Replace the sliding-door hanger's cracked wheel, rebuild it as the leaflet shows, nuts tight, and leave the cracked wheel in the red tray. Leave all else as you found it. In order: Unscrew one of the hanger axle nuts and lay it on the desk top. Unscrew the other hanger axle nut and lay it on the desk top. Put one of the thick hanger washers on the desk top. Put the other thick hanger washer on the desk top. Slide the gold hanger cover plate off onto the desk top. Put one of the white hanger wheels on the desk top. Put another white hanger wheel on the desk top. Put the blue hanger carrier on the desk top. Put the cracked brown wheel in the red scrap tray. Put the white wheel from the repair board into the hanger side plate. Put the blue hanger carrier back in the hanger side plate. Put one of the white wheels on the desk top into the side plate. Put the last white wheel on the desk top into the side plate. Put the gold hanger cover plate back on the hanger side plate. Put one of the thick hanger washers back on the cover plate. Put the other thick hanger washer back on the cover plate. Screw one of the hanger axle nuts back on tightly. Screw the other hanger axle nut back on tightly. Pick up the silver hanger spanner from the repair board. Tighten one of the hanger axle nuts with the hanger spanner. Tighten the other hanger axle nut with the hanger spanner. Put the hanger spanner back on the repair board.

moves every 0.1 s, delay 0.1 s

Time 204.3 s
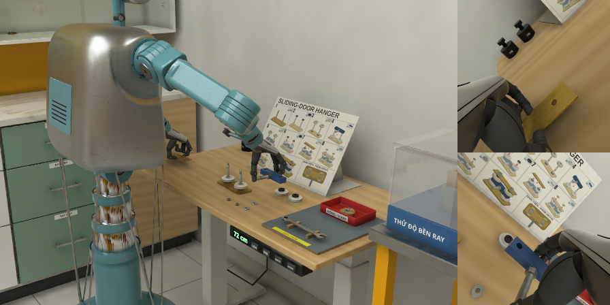C518 R529663687500600499585500553075t515504625i521593626m504594625e507593604 L450687794500600499419500441017t517475606i517432608m506455563e364613801

R466500543e504535540
R467500543e501534543
R467500543e498533546
R467500543e495531548
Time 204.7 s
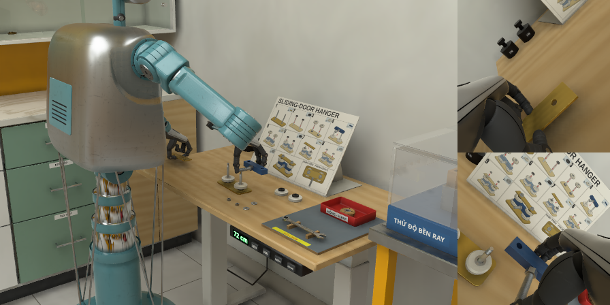C518 R515663705500600499585500553075t515504625i521593626m504594625e508608620 L450687794500600499419500441017t517475606i517432608m506455563e364613801

R466500543e491528550
R469499540e490522547
R481499525
R493499509
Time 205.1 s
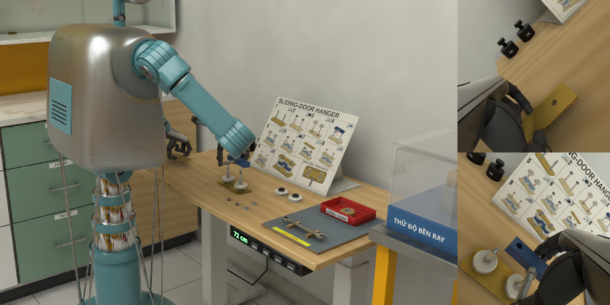C518 R501663723500600499585500553075t515504625i521593626m504594625e505619641 L450687794500600499419500441017t517475606i517432608m506455563e364613801

hold
Rt500527498m501490500
R500500500
hold
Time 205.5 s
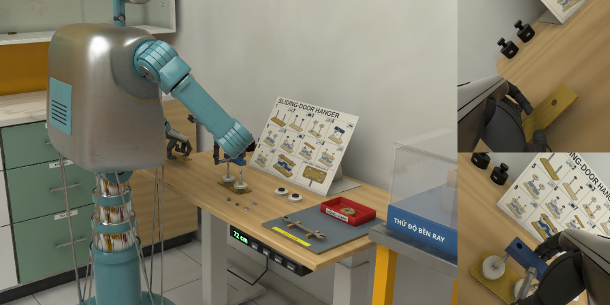C518 R499663725500600499585500553075t515504625i521593626m504594625e504620644 L450687794500600499419500441017t517475606i517432608m506455563e364613801

R500503500
R500508499500499500500
R500511499
R500509499
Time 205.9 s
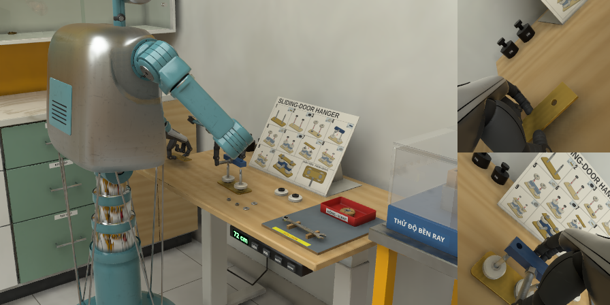C518 R499665725500600499584500553075t515504625i522593626m505594626e504621643 L450687794500600499419500441017t517475606i517432608m506455563e364613801

R500506500
R500504500
R500503500
R500501500
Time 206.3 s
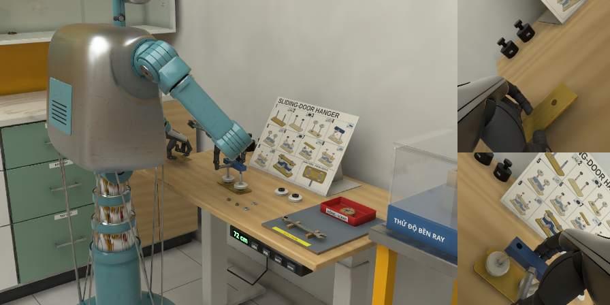C518 R499668725500600499584500554075t515504625i522593626m505594626e503622643 L450687794500600499419500441017t517475606i517432608m506455563e364613801

hold
hold
R500503500
R500507500
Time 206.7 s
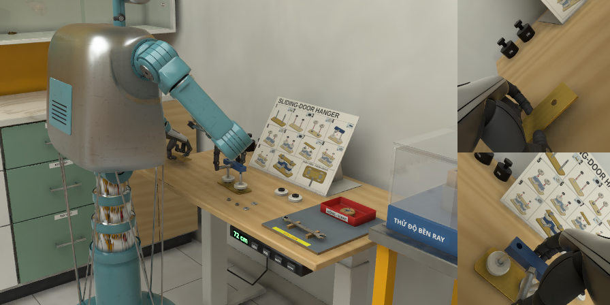C518 R499669725500600499584500554075t515504625i521593626m505594626e503622642 L450687794500600499419500441017t517475606i517432608m506455563e364613801

R500507500
R500505500
R501504499t502527498i499483501
R501502498
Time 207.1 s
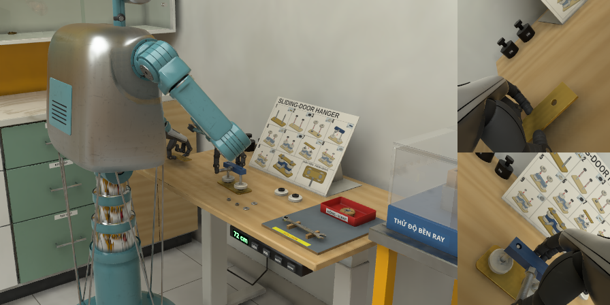C518 R499672725500600499584500554075t515504625i521593626m505594626e502622642 L450687794500600499419500441017t517475606i517432608m506455563e364613801

R501501500
R500501503
R499500500
R499500498
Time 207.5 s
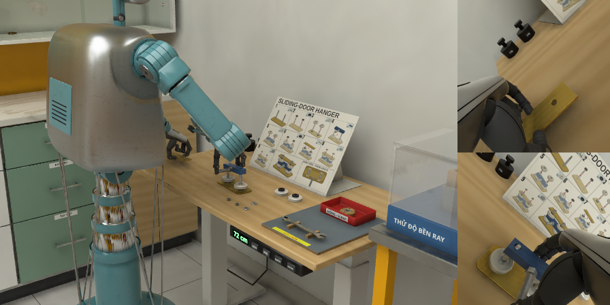C518 R499672725500600499584500554075t515503625i521593626m505594625e502623642 L450687794500600499419500441017t517475606i517432608m506455563e364613801

R501500499
R502499502
R500499501
R497499500
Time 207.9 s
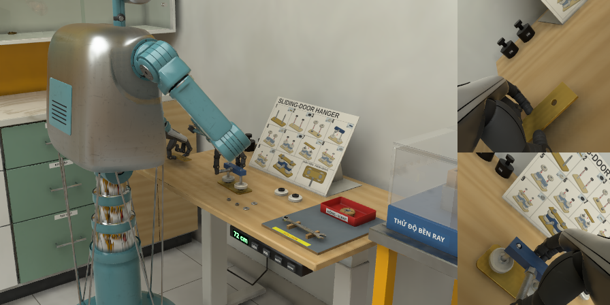C518 R499672725500600499584500554075t516503625i521593626m505594626e502623642 L450687794500600499419500441017t517475606i517432608m506455563e364613801

R498500500
R500501500
hold
hold
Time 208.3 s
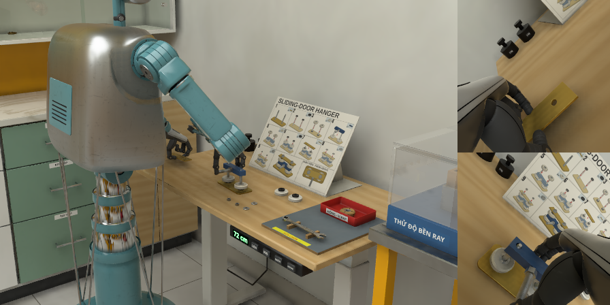C518 R499673725500600499584500554075t516504625i521593626m505594626e502623642 L450687794500600499419500441017t517475606i517432608m506455563e364613801

R501499500
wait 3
R500507500
R500514500e498501500
R500518500e498502500
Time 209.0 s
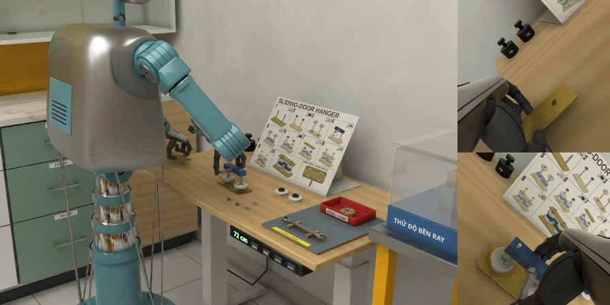C518 R499674725500600499584500554075t516504625i521593626m505594626e501623642 L450687794500600499419500441017t517475606i517432608m506455563e364613801

R500517500e497503500
R500513500
R500507500
hold
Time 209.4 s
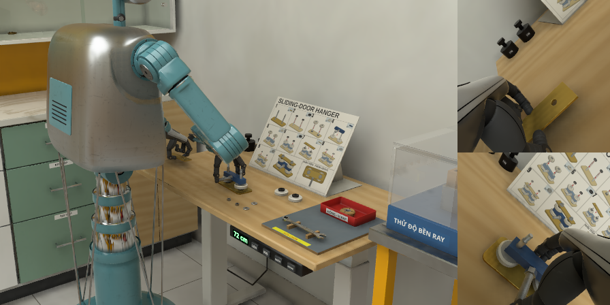C518 R499681725500600499584500554075t516503625i521593626m505594626e500624642 L450687794500600499419500441017t517475606i517432608m506455563e364613802

R500501500
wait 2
R500502500t500514500i500491501m500495500
Rt500499500i500499500m500499500
Ri500501500m500501500
Rt500499500i500502500m500502500
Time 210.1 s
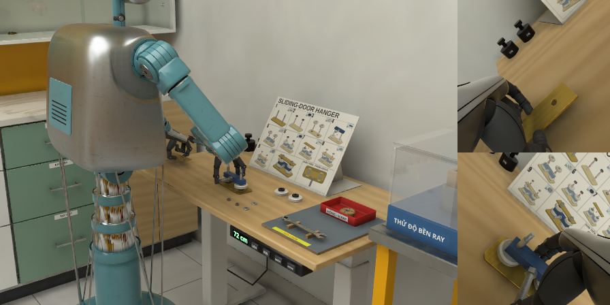C518 R499681725501600500584500554077t515502625i521594626m504594626e500624642 L450687794500600499419500441017t517475606i517432608m506455563e364613802

Rt500499500i500502500m500503500
Rt500498500i500503500m500503500
Rt500490499i500507499m500508500 Lt499495498
Ri500507499m500506500
hold
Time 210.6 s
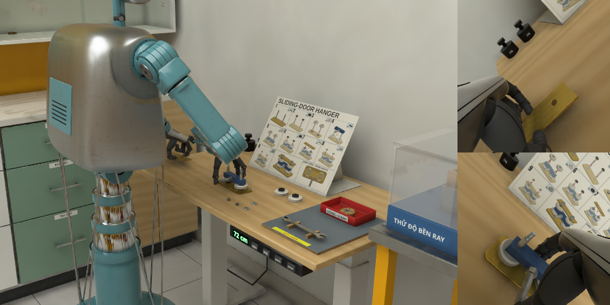C518 R499682725500600499584500554087t515497624i521599626m504599626e500624642 L450687794500600499419500441017t517475606i517432608m506455563e364613802

hold
hold
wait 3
R500491500
R500475500
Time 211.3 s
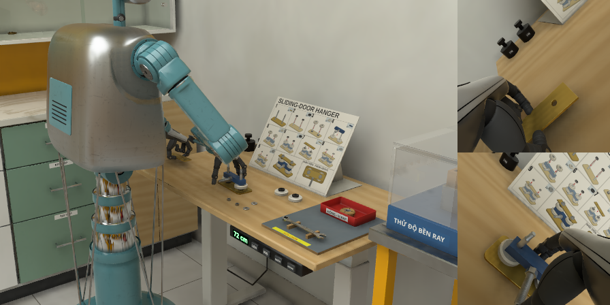C518 R499681725500600499584500554096t515490624i521604625m504603626e500624642 L450687794500600499419500441017t517475607i517432608m506455563e364613802

R503464499500499500500
R508461497500498500500e515486497
R521470494500496500500e518480489
R537485490500493500500e519475478
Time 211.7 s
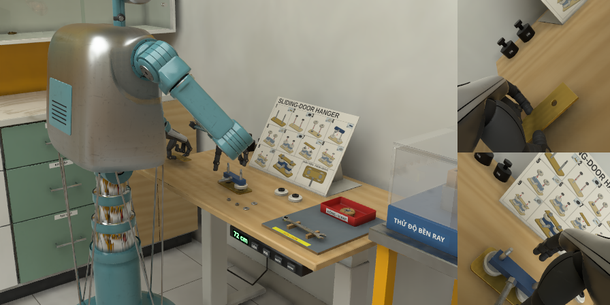C518 R502667725500600500583500556096t515490624i521604625m504603626e504621641 L450687794500600499419500441017t517475607i517432608m506455563e364613802

R548496486500490500500
R553499485500489501500
R553499485500489501500
R552500485501490500500
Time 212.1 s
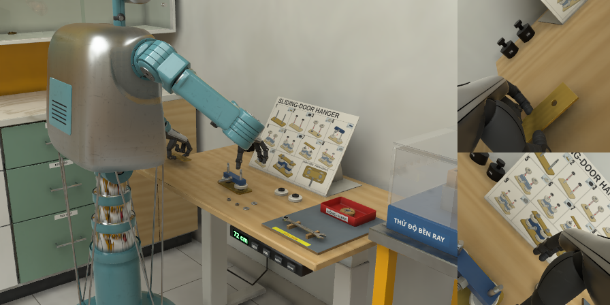C518 R522665719500600499574501567096t515490624i521604625m504603626e511610631 L450687794500600499419500441017t517475607i517432608m506455563e364613801

R551502486501490500500
R551506486500490500500
R540518489500492500500
R522536494501495500500
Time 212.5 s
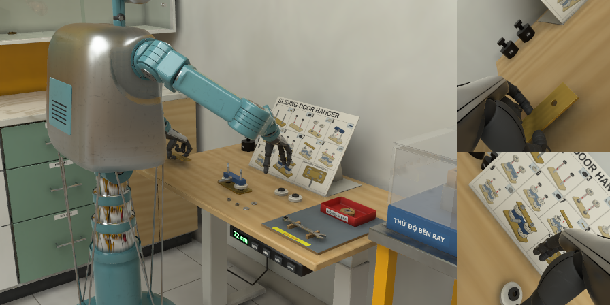C518 R544667713500600500563501577096t515490624i521604625m504603626e515601625 L450687794500600499419500441017t517475607i517432608m506455563e364613801

R506537498
R500521499500500499500
hold
hold
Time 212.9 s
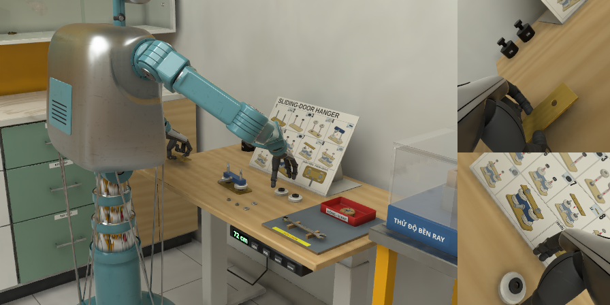C518 R547678712500600500561500579096t515490624i521604625m504603626e514604627 L450687794500600499419500441017t517475607i517432608m506455563e364613801

hold
R498513500t500509501i500492501m500495500e500503503
R497525499t500514501i500486501m500490500
R498525499t500514500i500487500m500489499
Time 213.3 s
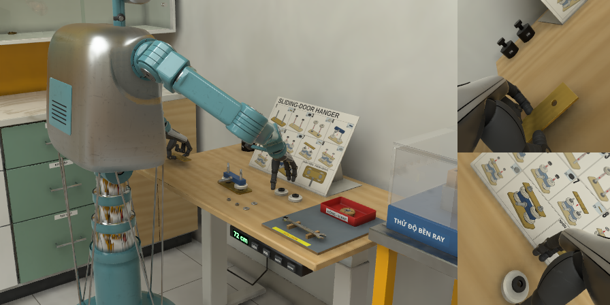C518 R547682712500600500561500579090t516495624i521599626m504601626e513605628 L450687794500600499419500441017t517475607i517432608m506455563e364613801

R499517499t500506500i500491500m500489500
R499509500t499504500i500497500m500495500
Ri499500500m499500500
Rt500507500i500498500m499500500
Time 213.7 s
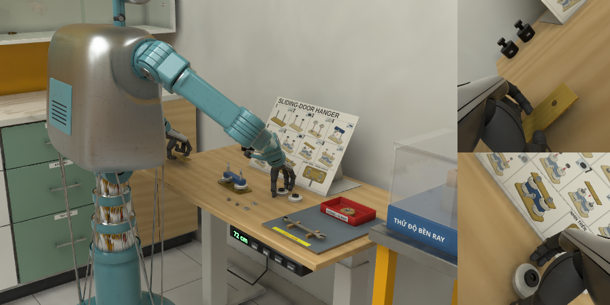C518 R546688712500600500561500579068t515506625i521588626m504589625e512608630 L450687794500600499419500441017t517475607i517432608m506455563e364613802

Rt501514499i500493500m500498500
Rt502523498i500487500m500494500
Rt501523497i500486499m500492499
R500499499t501518497i500488498m500490499
R500490500t500510498i500489498m500491499
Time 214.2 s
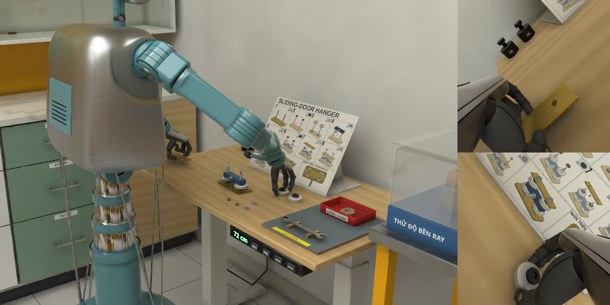C518 R546688712500600500561500579044t516523624i521579626m504585625e512608630 L450687794500600499419500441017t517475607i517432608m506455563e364613802

R501479500i499488498
R501473500t501511498i499488499m500495500
R500475500t501513497
R500484500
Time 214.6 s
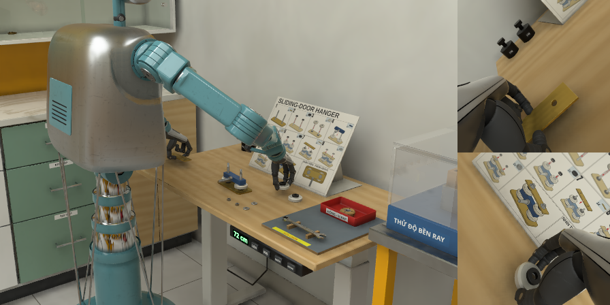C518 R546681712500600500561500579041t515522624i521577625m504579624e513605627 L450687794500600499419500441017t517475607i517432608m506455563e364613802

R500494500
hold
hold
R499479501
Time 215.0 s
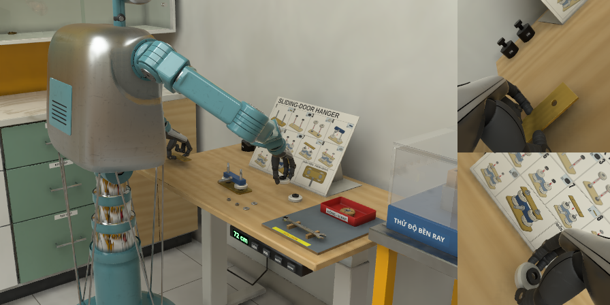C518 R546677712500600500561500579041t515522624i521578626m504579625e514604626 L450687794500600499419500441017t517475607i517432608m506455563e364613802

R497459502
R485460509500501500500
R470475517e503498506
R460488523500502501500e501507514
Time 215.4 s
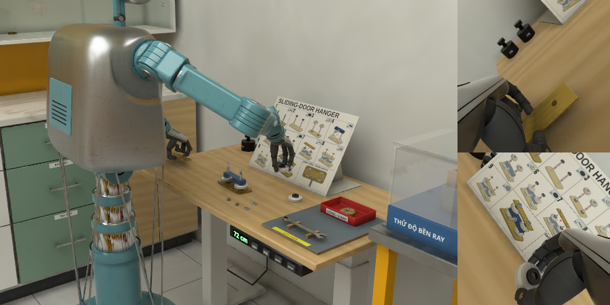C518 R544664714500600500562500579041t515523624i521577626m504579625e515600624 L450687794500600499419500441017t517475607i517432608m506455563e364613802

R456496525500503500500
R455500525
R455501526500502500500
R455500526500502501500
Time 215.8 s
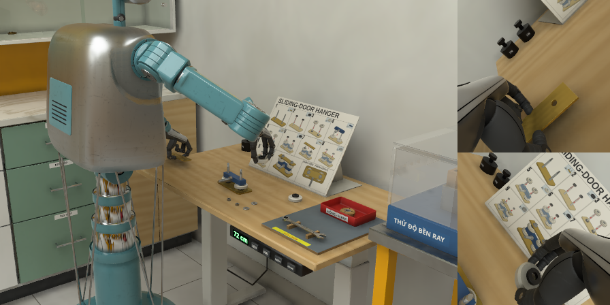C518 R526661724500600500564500577041t515523624i521577626m504579625e515605631 L450687794500600499419500441017t517475607i517432608m506455563e364613802

R455500525500502500500
R455500525500502500500e490518535
R458500524500502500500e489516535
R474499515t502514497e492510523
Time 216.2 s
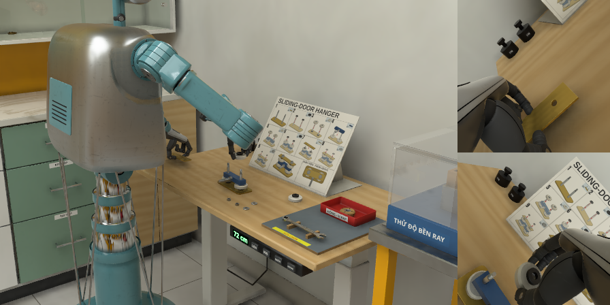C518 R506662734500600500567500574041t515523624i521577626m504579625e510614645 L450687794500600499419500441017t517475607i517432608m506455563e364613802

R490500505500501500500e496504509
R499500500
hold
hold
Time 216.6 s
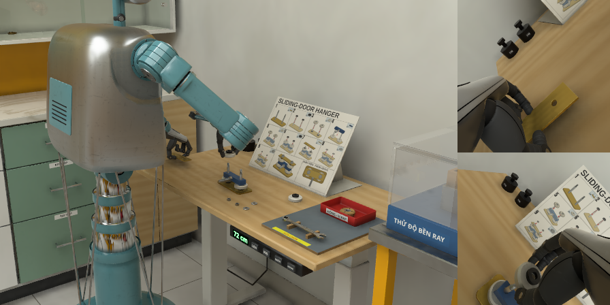C518 R499661738500600500568500573041t516523624i521578626m504579625e508617651 L450687794500600499419500441017t517475607i517432608m506455563e364613802

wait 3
R500501499
hold
R500500500
hold
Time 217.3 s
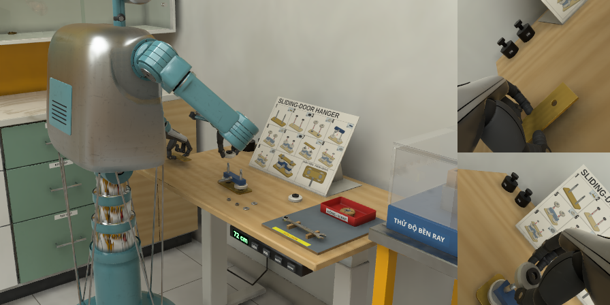C518 R500662738500600500568500573041t516522624i521578626m504579625e508617650 L450687794500600499419500441017t517475607i517432608m506455563e364613802

R500504500
R498514499499500500500
R497517499
R498512500
R500507500
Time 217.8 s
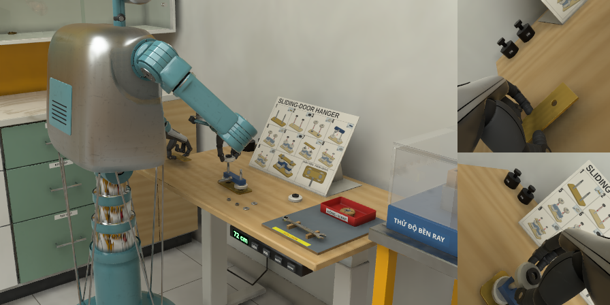C518 R499666738500600499568501573041t516522624i521578626m504579625e507618650 L450687794500600499419500441017t517475607i517432608m506455563e364613802

R500505500
R500503500
hold
hold
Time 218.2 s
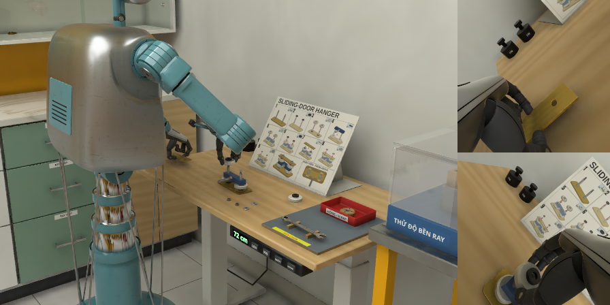C518 R499668738500600499568500573041t516522624i521578626m504579625e506619650 L450687794500600499419500441017t517475607i517432608m506455563e364613802

R500504499
R500508499
R500508500
R500505501
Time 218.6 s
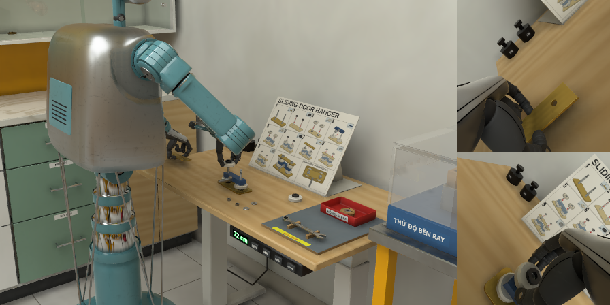C518 R499671737500600499568501573041t516522624i521578626m504579625e506619650 L450687794500600499419500441017t517475607i517432608m506455563e364613802

R501504499
R501503498
R500502500
R499501502
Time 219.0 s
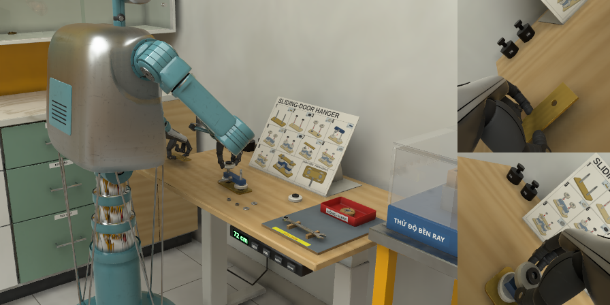C518 R499672738500600500568500573041t516523624i521578626m504579625e505620649 L450687794500600499419500441017t517475607i517432608m506455563e364613802

R499501500
R499501497
R500501499
R502501502
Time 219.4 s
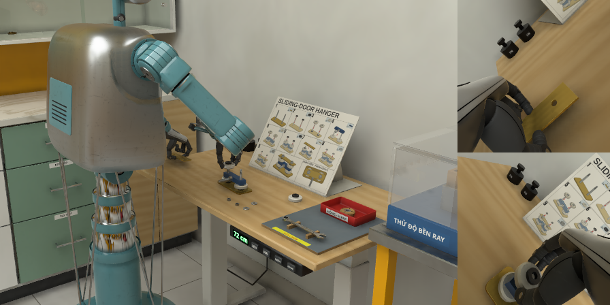C518 R499672737500600500568500573041t516523624i521578626m504579625e505620649 L450687794500600499419500441017t517475607i517432608m506455563e364613802

R500500502
R498500500
hold
R500501499
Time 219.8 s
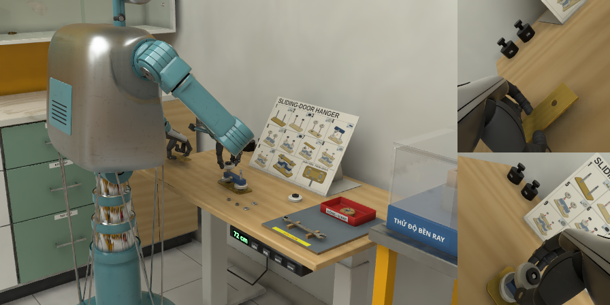C518 R499672738500600499568500573041t516522624i521577626m504578625e505620650 L450687794500600499419500441017t517475607i517432608m506455563e364613802

R501501500t500513497m501496499
hold
hold
hold
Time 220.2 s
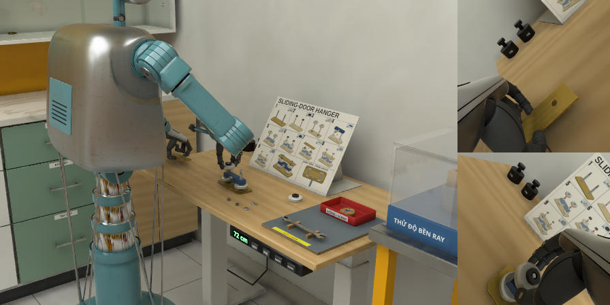C518 R499673738500600499568500573041t516522624i521577626m504578625e505620650 L450687794500600499419500441017t517475607i517432608m506455563e364613802

R500506500
R500512500
R500511499
R500507500
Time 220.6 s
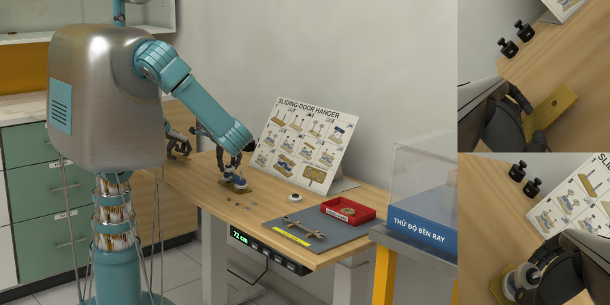C518 R499676738500600499568501573041t516522624i521577626m504578625e504621649 L450687794500600499419500441017t517475607i517432608m506455563e364613802

hold
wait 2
Rt500507499i500495499m500498500
Rt501500500i500499500m500499500
Rt500499500i500501500m500501500
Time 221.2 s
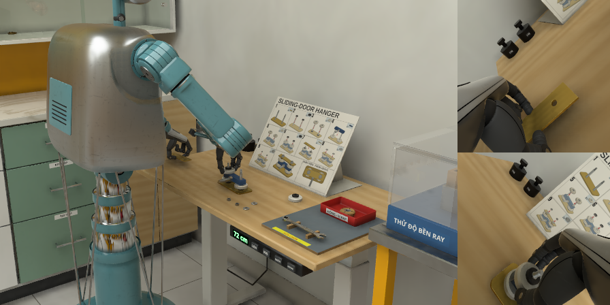C518 R499677738500600500568500573041t516522624i521577626m504578625e503622649 L450687794500600499419500441017t517475607i517432608m506455563e364613802

Rt500499500i500502500m500502500
Rt500498500i500502500m500503500
Rt500498500i500503500m500503500
Rt499489500i500507500m500508500 Lt501494498
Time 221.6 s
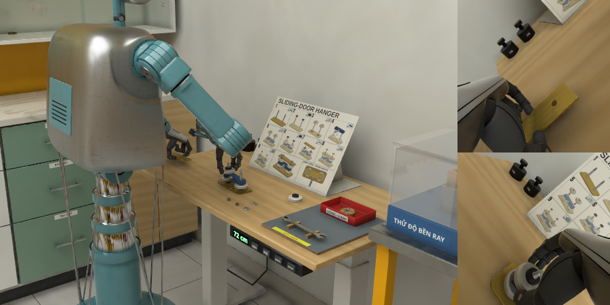C518 R499677738500600499568500573046t516520624i521580626m504581625e503622649 L450687794500600499419500441017t517475607i517432608m506455563e364613802

Rt499488500
Rm500504500
hold
hold
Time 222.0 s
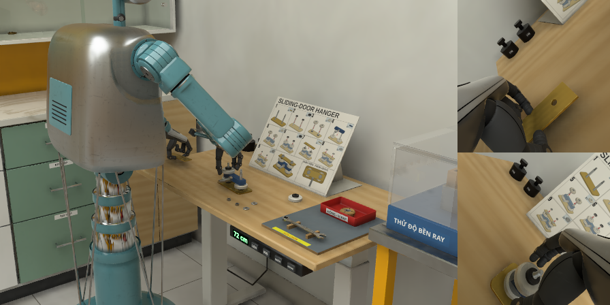C518 R499677738500600499568500573064t515508624i521586626m504587625e503622649 L450687794500600499419500441017t517476607i517432608m506455563e364613802

hold
R500492500e505495500
R500477500e509491501
R506469496
R516471489500499500500
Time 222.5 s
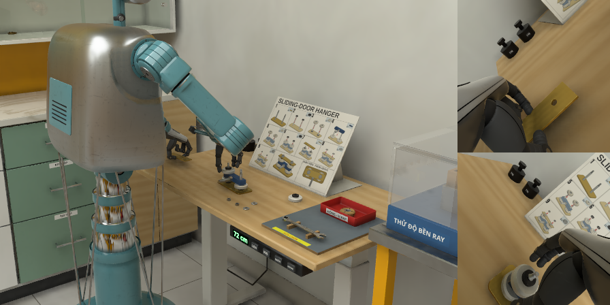C518 R499673738500600500568500573065t515507624i521586626m504587625e505620650 L450687794500600499419500441017t517476607i517432608m506455563e364613801

R527480482
R536491476500498500500
R541498472
R542500471500498500500e510477467
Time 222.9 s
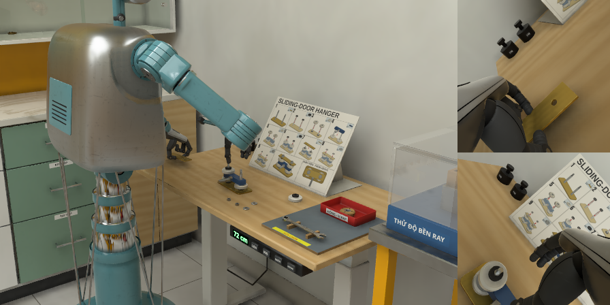C518 R509664731500600500567500575065t515507624i521586626m504587625e511613641 L450687794500600499419500441017t517476607i517432608m506455563e364613801

R542500472e509476470
R542500472500498500500
R542500471
R541500471500498500500
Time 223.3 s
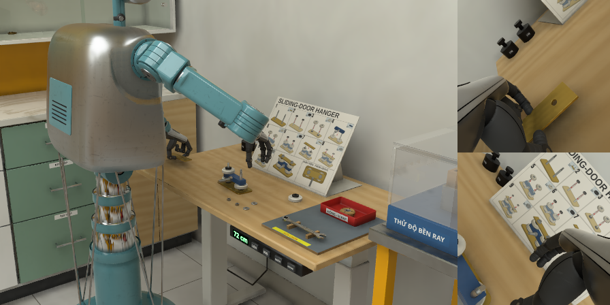C518 R527664719500600500565500576065t515507624i521586626m504587625e514604628 L450687794500600499419500441017t517476607i517432608m506455563e364613801

R541500472
R542500472500499500500
R541503472500498500500
R539508473
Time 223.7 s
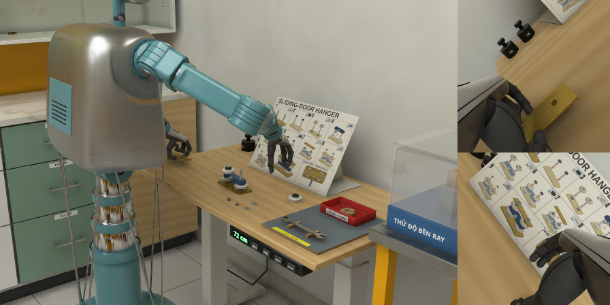C518 R545664707500600500563500578065t515507624i521586626m504587625e515596619 L450687794500600499419500441017t517476607i517432608m506455563e364613802

R530520480500499500500
R515536490
R503537497
R499520499
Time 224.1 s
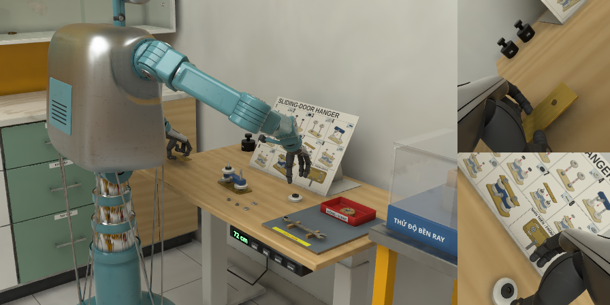C518 R558673699500600500561500579065t515507624i521586626m504587625e515596619 L450687794500600499419500441017t517476607i517432608m506455563e364613801

hold
hold
hold
hold
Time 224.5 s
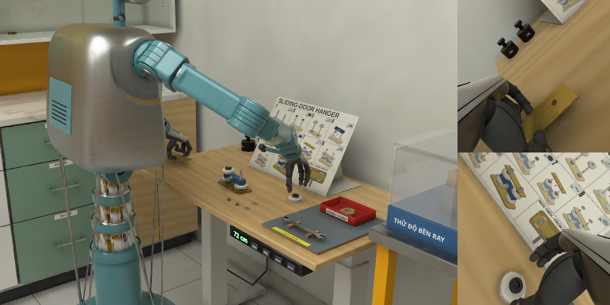C518 R558678698500600500561500579065t515507624i521586626m504587625e514599620 L450687794500600499419500441017t517476607i517432608m506455563e364613801

R500513500e501503505
R499525500
R499526500
R500519499
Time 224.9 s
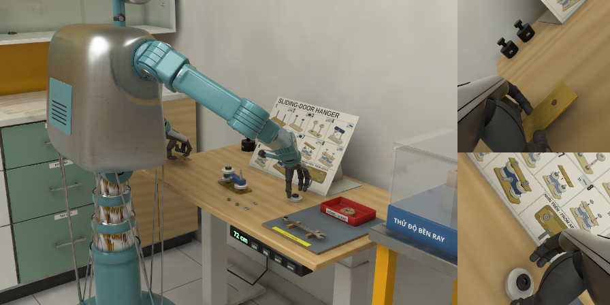C518 R557684699500600500561500579065t515507624i521586626m504587625e514600622 L450687794500600499419500441017t517476607i517432608m506455563e364613802

R500510499
hold
hold
Rt500507500i500496499m500495500
hold
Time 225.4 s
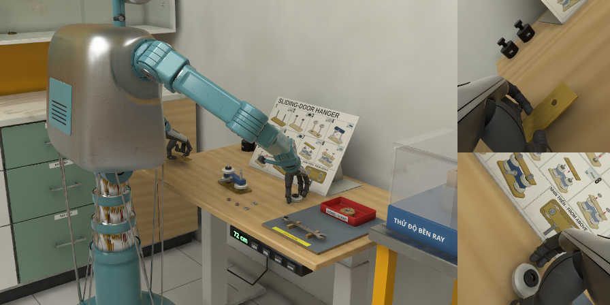C518 R557688698500600500561500579064t515507624i521586626m504587625e514603624 L450687794500600499419500441017t517476607i517432608m506455563e364613802

Ri500496500m500495500
Rt500505500i500494500m500495500
Rm500495500
Rt500504500i500495500m500495500
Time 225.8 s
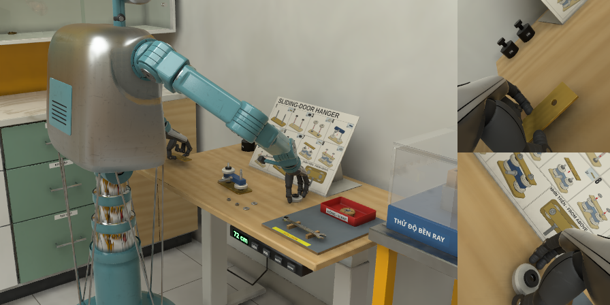C518 R557688699500600500561500579053t515514624i521582625m504582625e514603624 L450687794500600499419500441017t517476607i517432608m506455563e364613802

Rt500503500i500495500m500495500
Rt500503500i500495500m500495500
Rt500503500m500496500
Rt500499500i500501500m500501500
